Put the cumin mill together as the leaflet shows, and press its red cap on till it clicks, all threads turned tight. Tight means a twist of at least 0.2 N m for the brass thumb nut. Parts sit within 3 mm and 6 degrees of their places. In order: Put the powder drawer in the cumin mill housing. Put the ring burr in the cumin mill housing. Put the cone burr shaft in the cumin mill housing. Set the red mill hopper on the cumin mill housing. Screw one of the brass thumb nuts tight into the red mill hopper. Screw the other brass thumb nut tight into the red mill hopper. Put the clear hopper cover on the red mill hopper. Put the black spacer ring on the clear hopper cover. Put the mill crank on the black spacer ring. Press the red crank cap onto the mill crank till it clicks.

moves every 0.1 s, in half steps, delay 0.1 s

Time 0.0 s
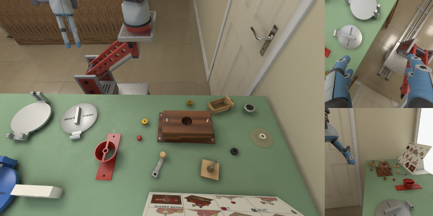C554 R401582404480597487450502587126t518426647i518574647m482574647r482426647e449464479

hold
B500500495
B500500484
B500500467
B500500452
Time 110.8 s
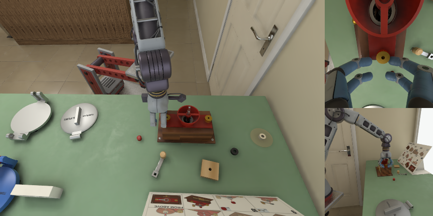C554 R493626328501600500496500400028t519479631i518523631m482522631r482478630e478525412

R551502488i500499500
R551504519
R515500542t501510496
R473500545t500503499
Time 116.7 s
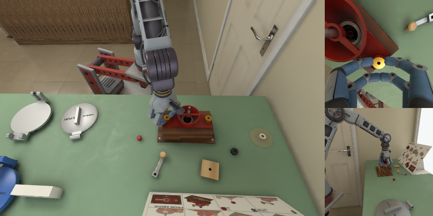C554 R499626331501600500428500430020t518482631i518518631m482507627r482496627e480524415

Rt500502499i500495498m500498499r500502499
Rt500499500i500500501m500501500r500500501
Ri500501500r500499500
hold
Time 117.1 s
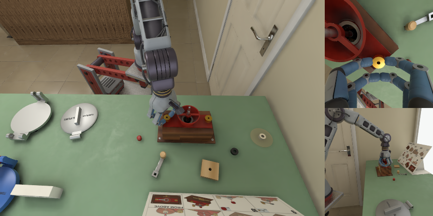C554 R499626331500600500427500431022t518481631i518519632m482508628r482495628e480524415

Rt500499499i500501499m500501499r500499499
Rt500497500i500503500m500503500r500497500
Rt500494499i500506499m500509501r500491501
Rt500492500i500509499m500514502r500483502
Rt500492500i500510499m500516502r500481502
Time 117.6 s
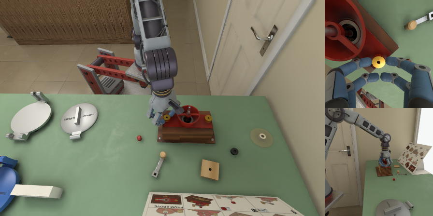C554 R499626331501600500428500431032t518476630i518524631m482514628r482489628e480524415

Ri500507500m500512502r500486502
R501496502t500499500i500502500r500492501
R501476502i500499500
R503450500i500498500
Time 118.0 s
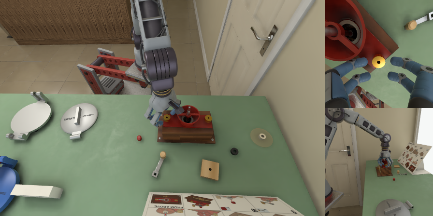C554 R499626331501600500428501431045t518470630i518531631m482528630r482472630e479523416

R513424497497500497500i500498500m500501500
R526412496495502497500
R550416494489506494500
R574430491485506492500
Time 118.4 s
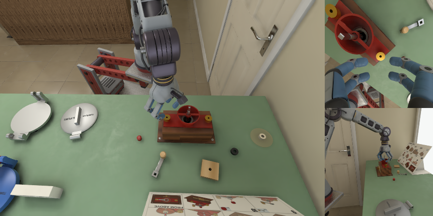C554 R503609331502600497427500432042t518471630i518529631m482529630r482472630e480520422

R593452489484508490500
R603472488482508489500
R609492486482508489500
R609502488482506489500
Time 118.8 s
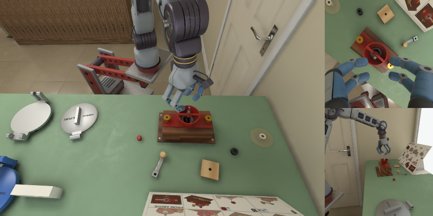C554 R523600328509598484423497436042t518471630i518529631m482529630r482472630e485520424

R610514487484506487500
R607518487483508486500
R606528485483508486500
R605530487483506486500
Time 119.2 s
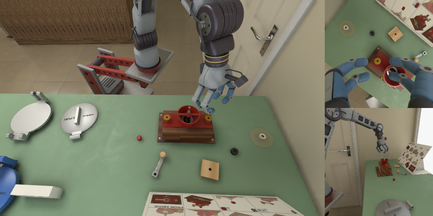C554 R546603325516595472419496441042t518471630i518529631m482529630r482472630e492522422

R605536487484506487500
R603540488483506486500
R602546486483506486500
R599548486483506486500
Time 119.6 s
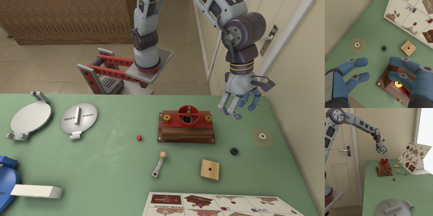C554 R569611322523589461416497446042t518471630i518529631m482529630r482472630e502527419

R596554486483506486500
R593556489485506486500
R586564487488504489500
R576566485491502492500
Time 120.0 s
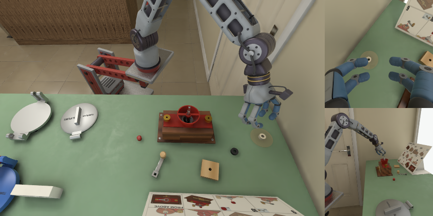C554 R589622319528582450413500450042t518471630i518529631m482529630r482472630e514535414

R552558487
R526544491
R509526495
R503514497
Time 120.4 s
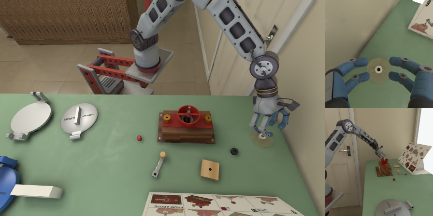C554 R599633316530580448413500450042t518471630i518529631m482529630r482472630e520541410

hold
R499504498
hold
hold
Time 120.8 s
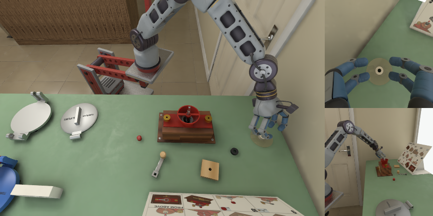C554 R599634316530580448413500450042t518471630i518529631m482529630r482472630e521542409

hold
R502514496t500504500i500497500m500497500r500503500
R503530492t500504499i500494498m500494498r500505499
R506540489t500501500i500499500m500499500r500501500
R506538489t501500500i500498500m500498500r500502500
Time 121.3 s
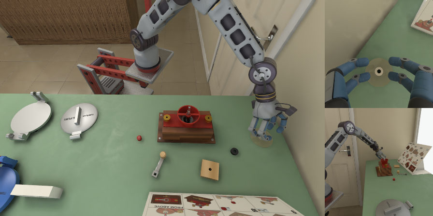C554 R599639315530580448413500450035t518474630i518526630m482525630r482475630e522544407

R505532490t500505498i500491497m500491497r500509497
R503522495t500500501i500500501m500500501r500500501
Rt500500501i500502501m500502501
R500506500t500498501
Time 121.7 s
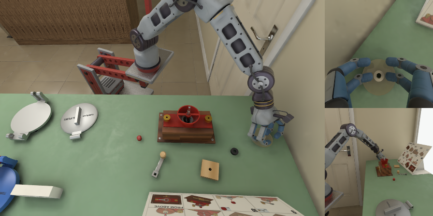C554 R600645313530580448413500450031t518476630i518522630m482522629r482478629e524547405

R500500500
hold
Rt500503500i500498500m500499500r500502500
Rt500507500i500495500m500495500r500505500
R500500500500502500500t500510500i500492500m500491500r500509500
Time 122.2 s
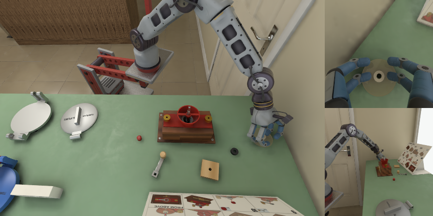C554 R600645313530580448413500450030t518478630i518523630m482524630r482477631e524547405

Rt500508500i500495500m500490500r500505500
R500500500500500500500t500501500i500495500m500495500r500505500
Rt500499500i500495500m500501500r500501500
Rt500501500r500500499
